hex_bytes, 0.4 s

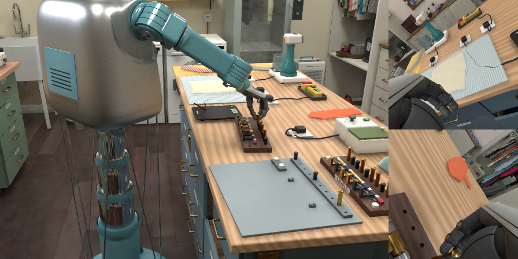R 262 567 1551, 9 98 -19, 96 -4 27, 3, tips 15 37 124, 24 54 125, 6 55 125. L -233 409 1930, 0 100 0, -84 0 -54, 60, tips 15 -9 125, 21 -84 126, 4 -85 125. Base. Camera 632, 0 37 93, 100 0 0

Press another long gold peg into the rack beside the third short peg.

7E1809830800800800FFF80384C7E67F77E07F78087D27E78008008008008008005FE800800800800800800800800800800800800
